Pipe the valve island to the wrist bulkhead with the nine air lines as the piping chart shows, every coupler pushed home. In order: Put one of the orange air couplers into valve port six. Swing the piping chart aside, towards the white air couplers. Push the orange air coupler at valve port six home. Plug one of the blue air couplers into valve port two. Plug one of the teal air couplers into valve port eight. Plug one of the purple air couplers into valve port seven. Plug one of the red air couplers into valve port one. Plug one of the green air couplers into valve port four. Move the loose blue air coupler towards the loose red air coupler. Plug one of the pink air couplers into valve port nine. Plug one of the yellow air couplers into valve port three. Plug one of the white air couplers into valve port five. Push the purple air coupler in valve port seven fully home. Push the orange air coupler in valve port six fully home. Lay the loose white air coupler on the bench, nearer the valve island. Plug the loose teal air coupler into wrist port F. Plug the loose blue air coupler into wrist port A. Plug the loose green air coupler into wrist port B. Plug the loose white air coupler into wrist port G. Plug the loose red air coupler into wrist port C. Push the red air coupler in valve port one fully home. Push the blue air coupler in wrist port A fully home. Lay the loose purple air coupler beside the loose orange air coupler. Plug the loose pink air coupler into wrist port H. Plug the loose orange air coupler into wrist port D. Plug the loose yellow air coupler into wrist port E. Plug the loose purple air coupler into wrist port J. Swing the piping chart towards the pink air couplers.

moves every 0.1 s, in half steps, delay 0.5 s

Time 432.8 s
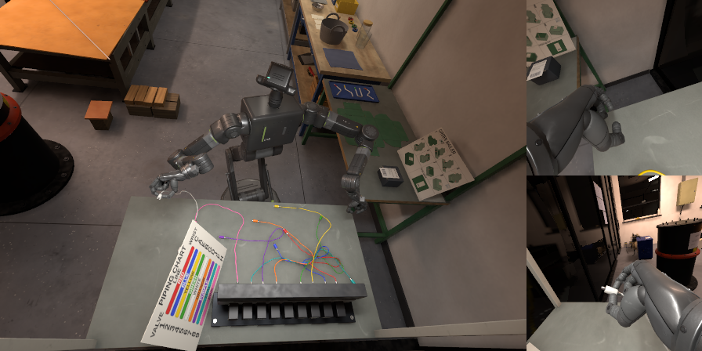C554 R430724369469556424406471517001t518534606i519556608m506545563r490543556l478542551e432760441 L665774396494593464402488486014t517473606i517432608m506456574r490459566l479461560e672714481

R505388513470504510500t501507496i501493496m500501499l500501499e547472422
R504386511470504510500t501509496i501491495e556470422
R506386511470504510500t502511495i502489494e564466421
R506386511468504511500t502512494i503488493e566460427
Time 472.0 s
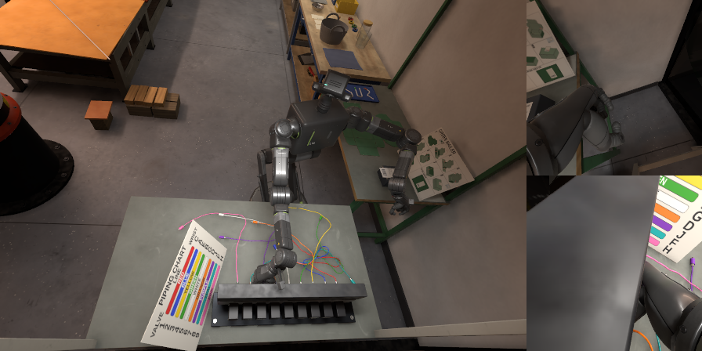C554 R548792302523591467403524500001t515535605i518557608m507545562r490543556l478542551e559750397 L727774399494593464402488486014t517473606i517432608m506456574r490459566l479461560e734713484

hold
hold
hold
hold
hold
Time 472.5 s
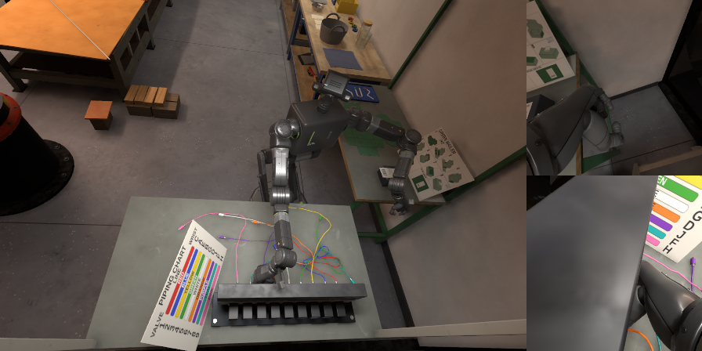C554 R548792302523591466403524499001t515535605i518557608m507545562r490543556l478542551e559752398 L727775398494593464402488486014t517473606i517432608m506456574r490459566l479461560e734713484

Rt502511495i503488493
R499496504t501504498i501495498
R499496503t500499500i500501500
Rt500499500
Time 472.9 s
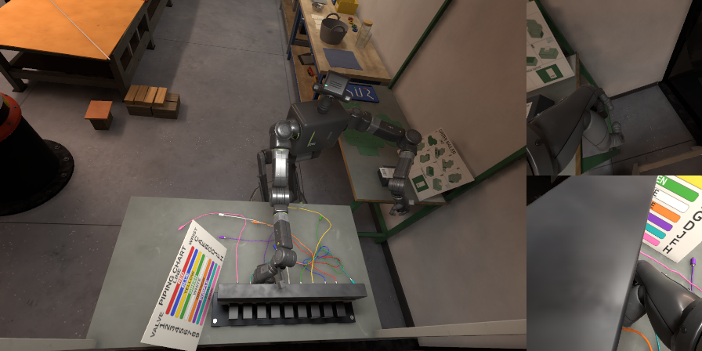C554 R548792303524591466403525499001t516535605i518557608m507545562r490543556l478542551e559753399 L727775398494593464402488486014t517473606i517432608m506456574r490459566l479461560e734713484

R499496503t500498500i500501499
R499494503t500497501i500501499
R498490505t500494500i499506499m500500502r500499501l500499501
R496484508t500492501i499509499m500499506r500499502
R493472517500498500500t500496500m500498507r500498506l501498505
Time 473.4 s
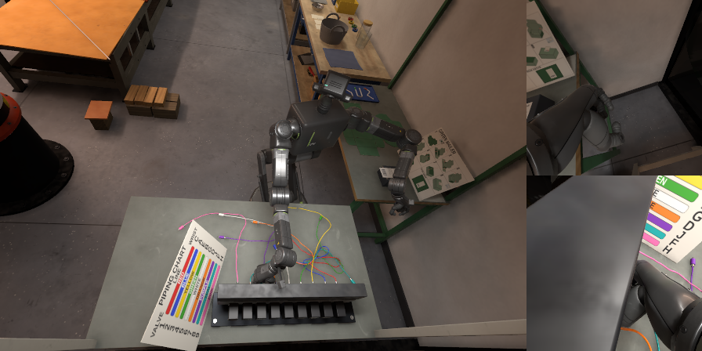C554 R548792303524591466403525499003t516534606i518559609m507545562r490543556l478542551e559753398 L727775398494593464402488486014t517473606i517432608m506456574r490459566l479461560e734713484

R490460527499494503500t501499500i500503500m500499507r500499504l501499504
R490452546500486506500m500500505r500499507l501498503e484544527
R495450561499478511500i500499501m500501504l501499503e479556537
R499450572498470513500i500499500r500499503
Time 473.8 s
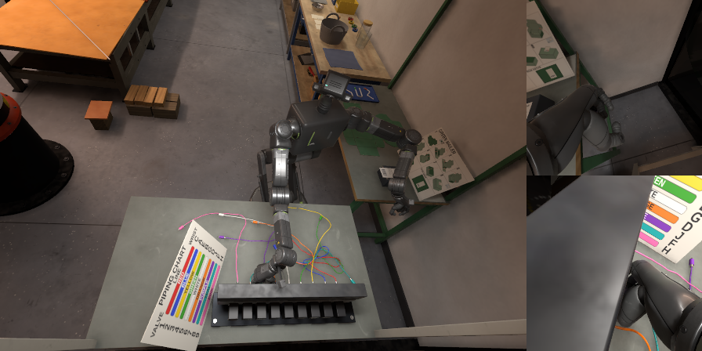C554 R548791303523591466403524499010t516529606i518563608m507545564r490542556l478541551e559752399 L727775398494593464402488486014t517473606i517432608m506456574r490459566l479461560e734713484

R502452575498468513500r500500501
R503464564499472511500l500500501
R502474548501478508500
R500486525l500500501
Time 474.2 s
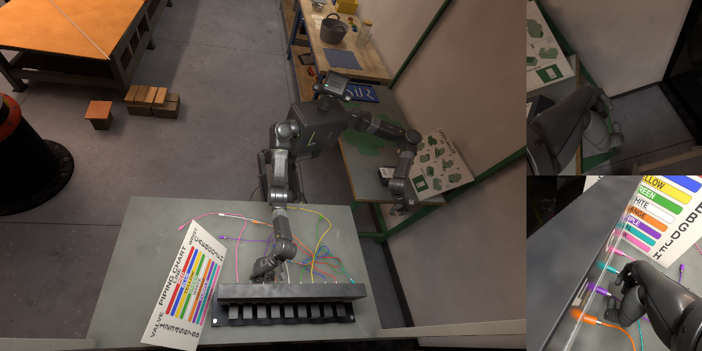C554 R546783309523592467403522493015t517526607i517568608m507543572r490541564l479539556e558758402 L727775398493593464402488486014t517473606i517432608m506456574r490459566l479461560e734713484

R499492511l500501501
R499498503500500500500
hold
Rr500500501
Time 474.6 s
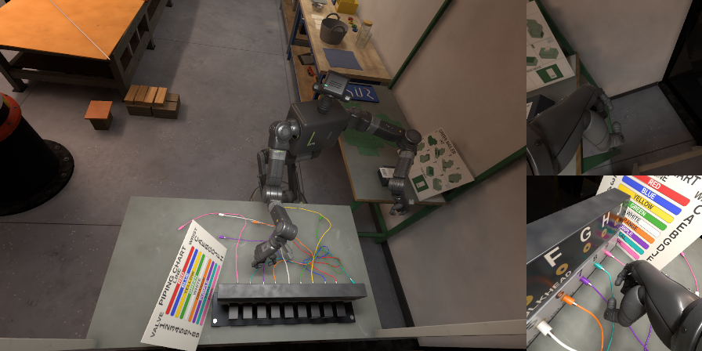C554 R547775322521593470404513474014t517526606i517568608m507544574r491540565l479538558e553768410 L727774398494593464402488486014t517473606i517432608m506456574r490459566l479461560e734714484

R509492495499504498500e509484497
R526482485501510496500
R545470472502520493500
R562470464503526490500
R560480465501530489500
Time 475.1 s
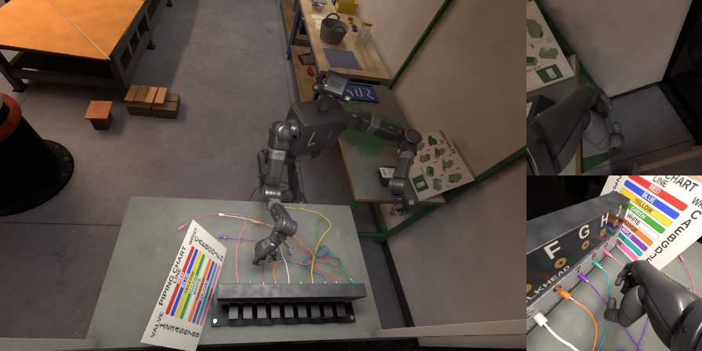C554 R547774324521593471405512471014t517526606i517568608m507544574r490540566l479539559e552770412 L727775398493593464402488486014t517473606i517432608m506456574r490459566l479461560e734714484

R550512472500530487500
R528538484501526489500
R511548494499518492500
R500536500499512496500
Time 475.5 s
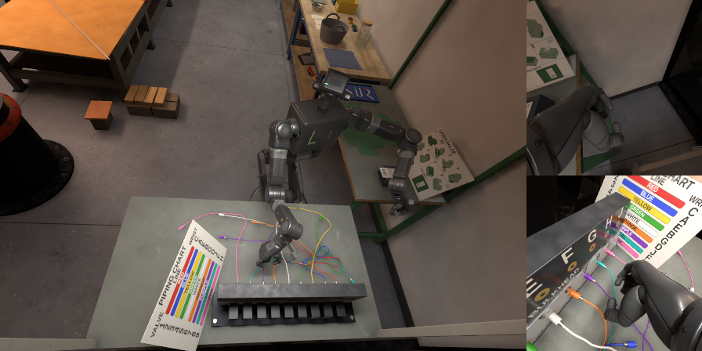C554 R553771321521593470403516480014t517526606i517568608m507544574r491540566l479539559e556765409 L727775398494593464402488486014t517473606i517432608m506456574r490459566l479461560e734713484

R499520503
hold
hold
hold
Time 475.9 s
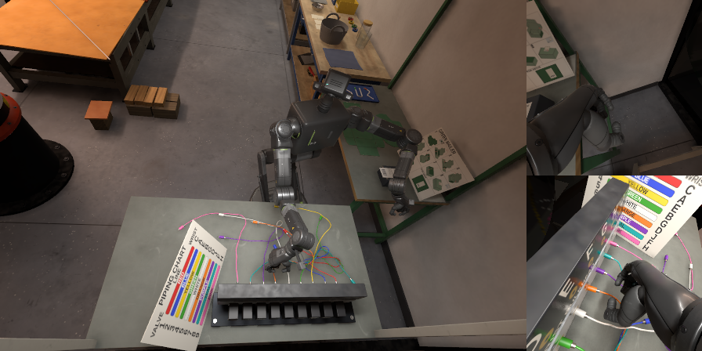C554 R561774315522592467403523498014t517526606i517568608m507544574r491540566l479539559e566758404 L727775398493593464402488486014t517473606i517432608m506456574r490459566l479461560e734713484

R494512483500498500500
R492528465499496498500
R491540456499494498500
R495540461
R499534473500498500500
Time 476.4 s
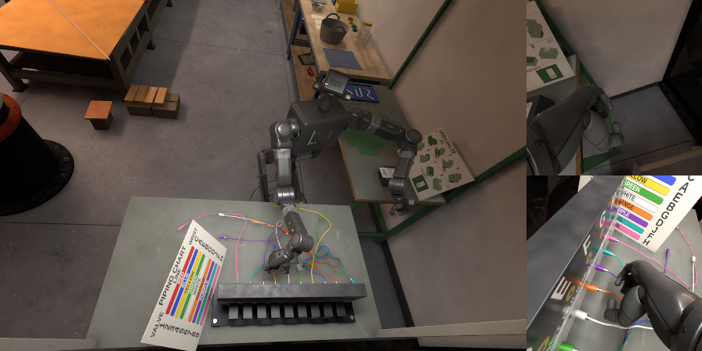C554 R562778315522591465403524501014t517526606i517568608m507544574r491540566l479539559e567759404 L727775398494593464402488486014t517473606i517432608m506456574r490459566l479461560e734713484

R503526484
R506520492
R506518494
R505516496
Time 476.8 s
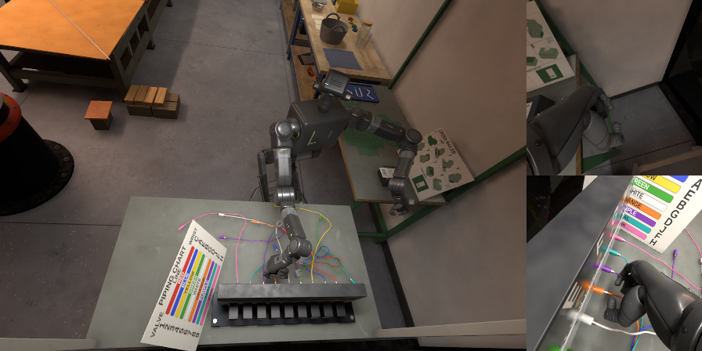C554 R561783310523591466403524499014t517526606i517568608m507544574r491540566l479539559e566756402 L727775398493593464402488486014t517473606i517432608m506456574r490459566l479461560e734713484

R503512497
hold
hold
hold
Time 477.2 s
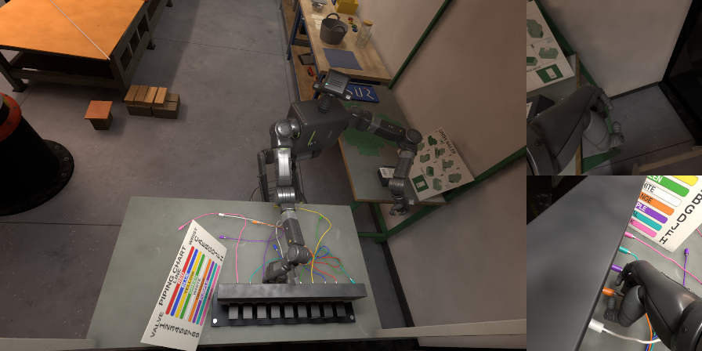C554 R561789305523591466403524498014t517526606i517568608m507544574r491540566l479539559e566753400 L727775398493593464402488486014t517473606i517432608m506456574r490459566l479461560e734713484

Rt500503500i500498500
Rt500505500i500495500
hold
R498500501t500503500i500495500
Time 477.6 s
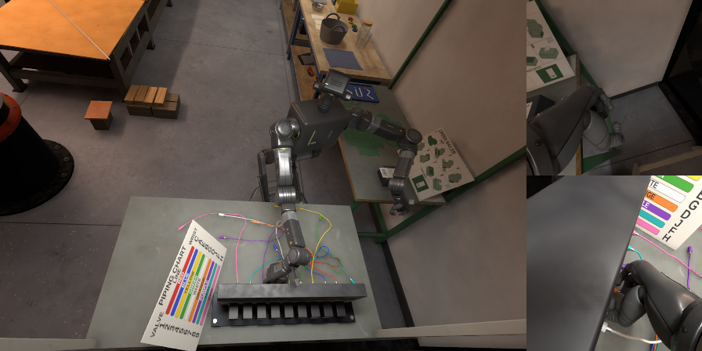C554 R562792304523591466403524499014t517526606i517567607m507544574r491540566l479539559e566752400 L727775398493593464402488486014t517473606i517432608m506456574r490459566l479461560e734713484

Ri500495500
Rt500502500i500495500
Rt500502500i500501500
Rt500503500i500501500
Rt501501498i501496498r500500499
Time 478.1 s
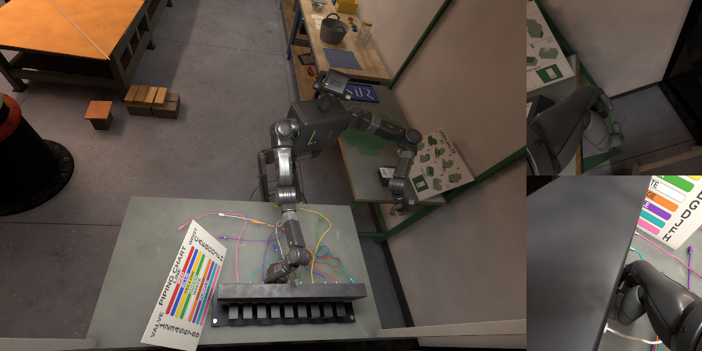C554 R562792304523591466403524499008t517530607i518563608m507544574r491540566l479539559e566752400 L727775398493593464402488486014t517473606i517432608m506456574r490459566l479461560e734713484

Rt501507495i502490495m500500498r500500497l500500498
Rt502513493i503485492m500500497
Ri502488493m500500497r500500497l501500497
Rt501510496i502490496m500500497r499500497
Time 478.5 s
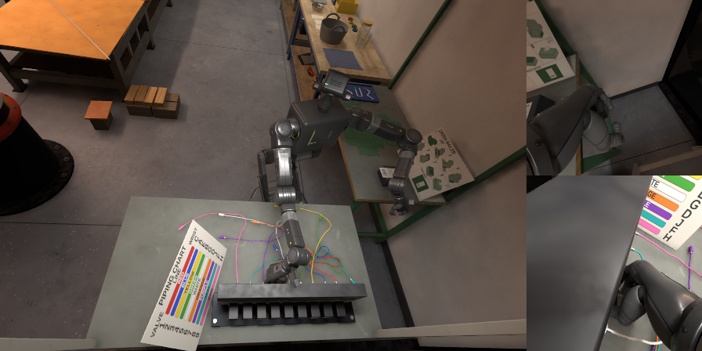C554 R562792304523591466403524498004t517533607i518560608m507544574r491540566l479539559e566752400 L727775398493593464402488486014t517473606i517432608m506456574r490459566l479461560e734713484

Rt500506498i501494498m500500497l501501498
Rm500500497r500500497l500500498
Rm500500497l500500498
Rm500500497r500501497l500500498
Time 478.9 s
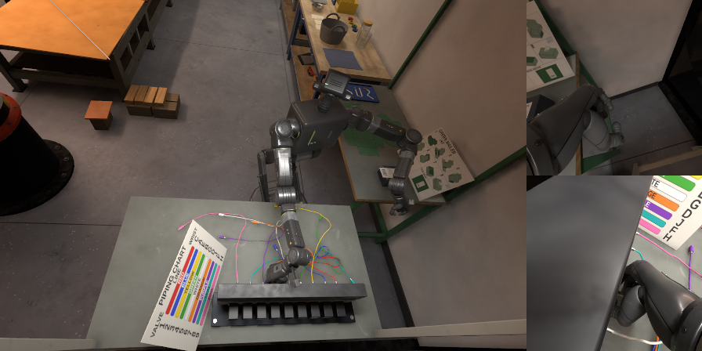C554 R562792304523591466403524498001t518534605i519557607m507544571r491540564l479539558e566752400 L727775398493593464402488486014t517473606i517432608m506456574r490459566l479461560e734713484

hold
Rt501506497m500500497r500501498l500501498
R502498499
R504498499m500501498r500501498
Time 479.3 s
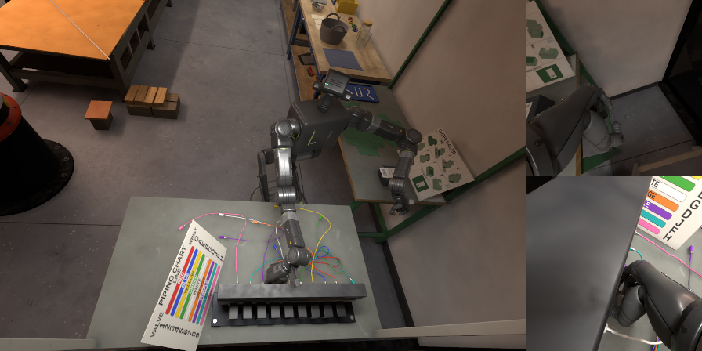C554 R562792304523591466403524498002t517534606i518558608m507544568r490540560l479540555e566752400 L727775398493593464402488486014t517473606i517432608m506456574r490459566l479461560e734713484

R504498499
R503498497t501507496i502491495r499501499l500501499
R504498494t501509496i502490495r499501499
R504496492t501510495i502489493
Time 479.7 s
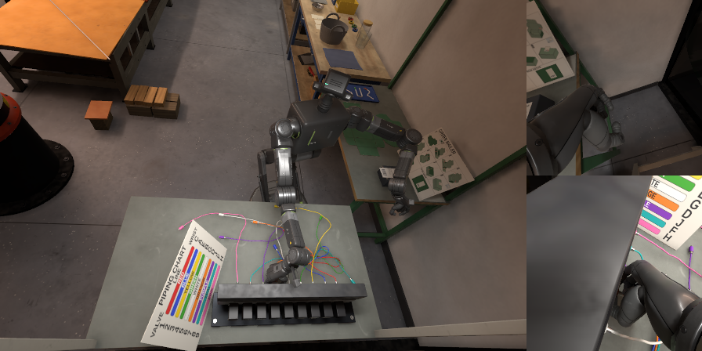C554 R562792304523591466403524498002t517534606i518558608m507544564r490541558l478540552e566752400 L727775398493593464402488486014t517473606i517432608m506456574r490459566l479461560e734713484

R501492491t502512495i503487493
R499492492t502513494i503486492
R497496492t503513494i503485491
R499498492
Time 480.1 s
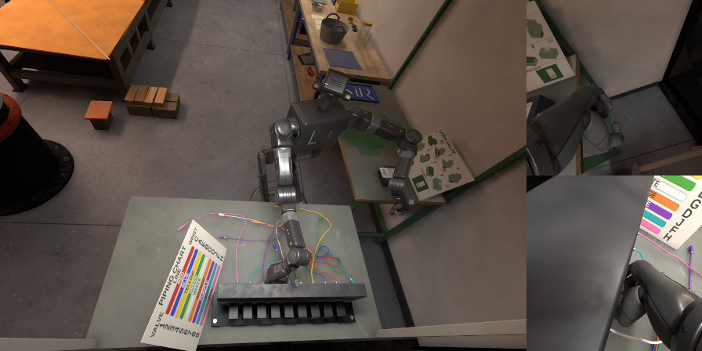C554 R562792304523591466403524499002t517535605i519558608m507545563r490542556l478541551e566751399 L727775398494593464402488486014t517473606i517432608m506456574r490459566l479461560e734713484

R501500491
hold
R501496491
hold
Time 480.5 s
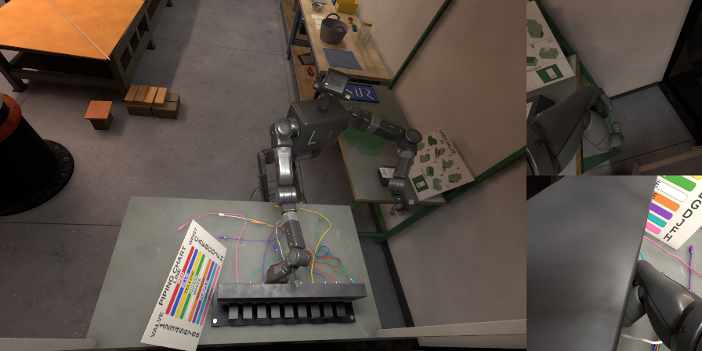C554 R562792303523591466403524499001t516535605i518558607m507545563r490543556l478542551e566749399 L727775398493593464402488486014t517473606i517432608m506456574r490459566l479461560e734713484

hold
R502496489
R502496487
R501496485
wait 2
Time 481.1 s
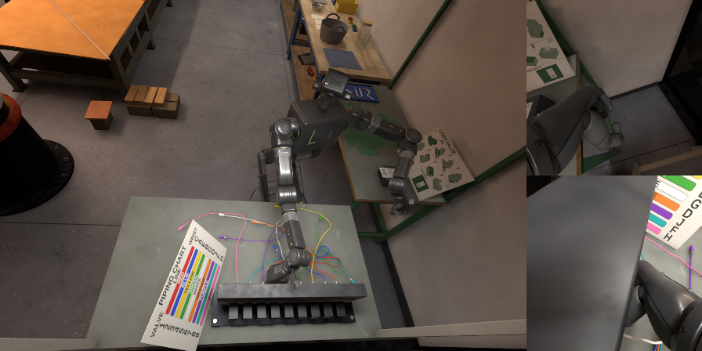C554 R563793303523591466403524499001t516536605i519557607m507545563r490543556l478542551e567749398 L727774398493593464402488486014t517473606i517432608m506456574r490459566l479461560e734713484

hold
R497496499
R497494510
R498494511
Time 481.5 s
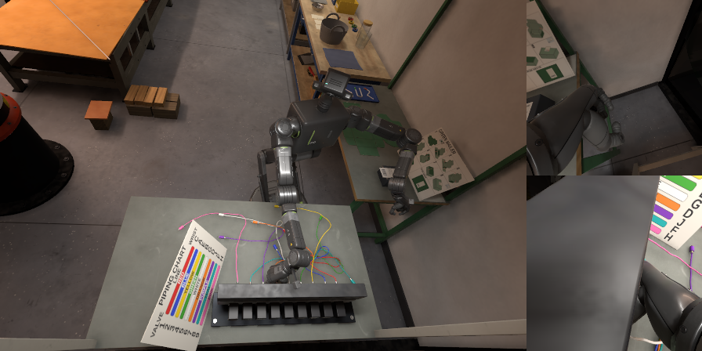C554 R563793303523591466403524499000t515536604i519558607m507545563r490543556l478542551e567748398 L727774399493593464402488486014t517473606i517432608m506456574r490459566l479461560e734713484

R497496510t503513493
R499496509t501509496i501489494
Rt500505498i500493497
Rt501506497i501492495
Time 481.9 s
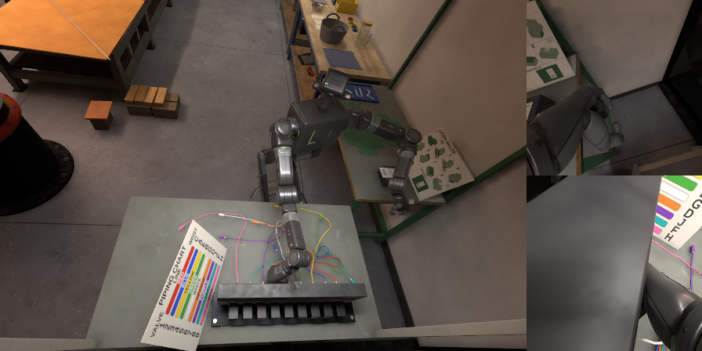C554 R563793303523591466403524499000t515536604i519557607m507545563r490543556l478542551e567748398 L727774398493593464402488486014t517473606i517432608m506456574r490459566l479461560e734713484

Rt501508496i502490494
Rt501510495i503488493
Rt501512494i503487492
Rt500513493i500486491
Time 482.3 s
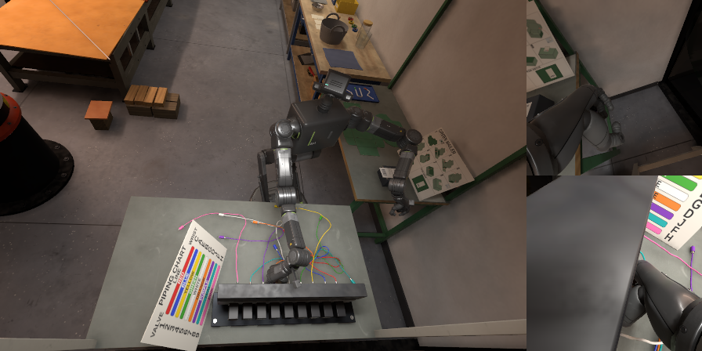C554 R563792303524591466403524498001t517535605i519557608m507545563r490543556l478542551e566751399 L727775398494593464402488486014t517473606i517432608m506456574r490459566l479461560e734713484

Rt500514492
Rt501515492i503484490
R498494505t501511495i502488493
R497494503t501504499i501496498
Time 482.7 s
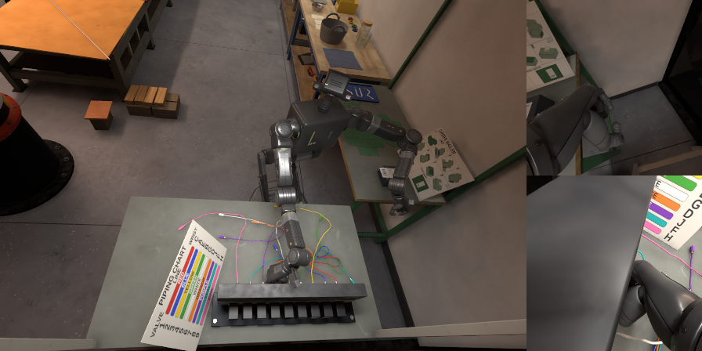C554 R563793304524591466403524498001t518535605i521557608m507545563r490543556l478542551e566751399 L727775398494593464402488486014t517473606i517432608m506456574r490459566l479461560e734713484

Rt500499500i501500500
Rt500498500i500501500
R498496501t500498499i500501499
Rt500498501i499502499
R498494501t500495500i499507499m500499502r500499501l500499501
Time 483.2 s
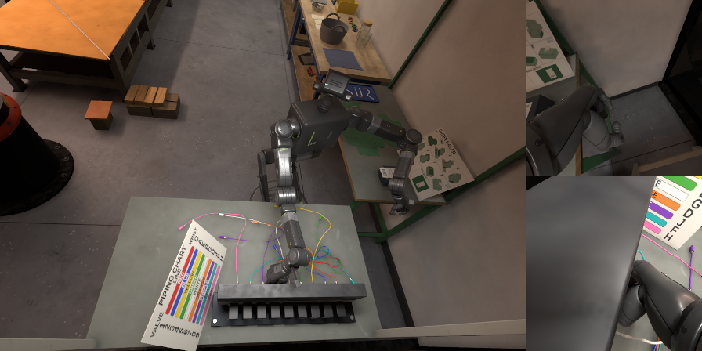C554 R563793304524591466403524498000t517536605i519556608m507545563r490543556l478542551e566751400 L727775398494593464402488486014t517473606i517432608m506456574r490459566l479461560e734713484

R496490506t500493501i499511499m500499506r500499502
R492484509t500495500i499511499m500498507r500498506l501498505
R491474516500498500500i499507499m500499507r500499505l501499503
R489460525501494502500i499502500m499500505l501498503
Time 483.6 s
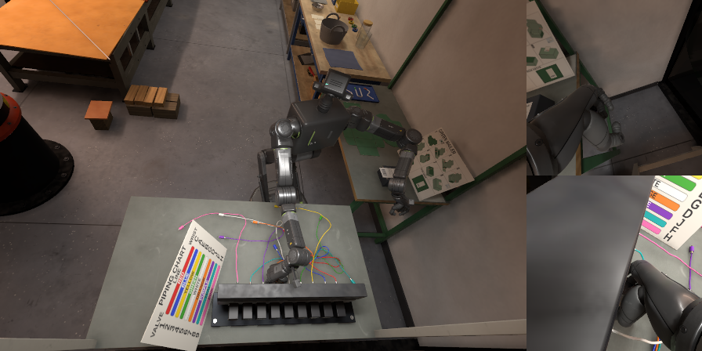C554 R563792304523591466403524498003t517534605i519558609m507545563r490543556l478542551e566751399 L727775398494593464402488486014t517473606i517432608m506456574r490459566l479461560e734713484

R492452545499486504500i500498500m499501504r500500502l501499503
R496448563499478509500i500497501r500500502
R500448574498472513500m500500501r500500502
R502450573499468515500i500498500r500500502l500500502e474552541
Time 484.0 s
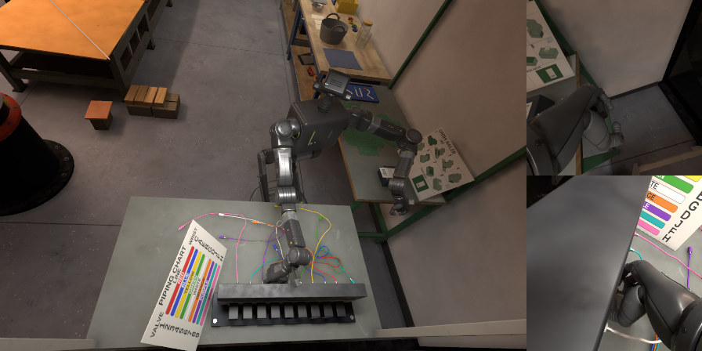C554 R562791304523591466403524498014t517527606i518569607m507543568r490541559l478540553e566752400 L727775398493593464402488486014t517473606i517432608m506456574r490459566l479461560e734713484

R502462563500472513500i500499500r500500502
R500472549499478509500r500500502
R499484528
hold
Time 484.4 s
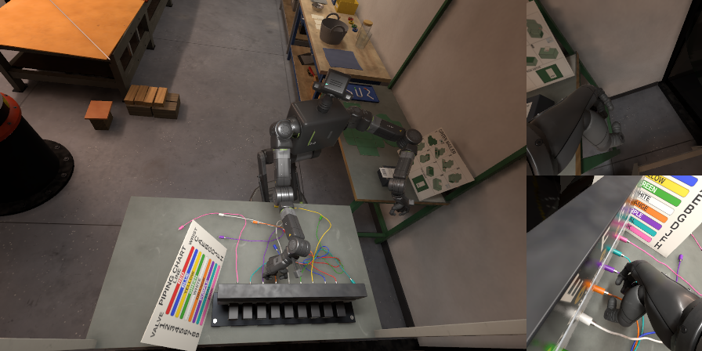C554 R561783312523592467403521490015t517526606i517569607m506544574r490540563l479539557e565760405 L727775398493593464402488486014t517473606i517432608m506456574r490459566l479461560e734713484

hold
Rt500500501
hold
hold
